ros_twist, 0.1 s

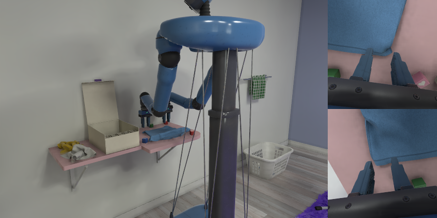R 580 -127 63, 0 0 -100, 0 100 0, 34. L 575 78 62, 0 0 -100, 0 100 0, 37. Base. Camera -892 1002 556, 78 -59 -21, -60 -80 -1

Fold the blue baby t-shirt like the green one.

right_twist: {linear: {x: 0.015, y: -0.004, z: -0.056}, angular: {x: 0.00, y: 0.00, z: 0.00}}
right_gripper: {position: 0.034}
left_twist: {linear: {x: 0.016, y: 0.001, z: -0.060}, angular: {x: 0.00, y: 0.00, z: 0.00}}
left_gripper: {position: 0.037}
cmd_vel: {linear: {x: 0.000, y: 0.000}, angular: {z: 0.00}}
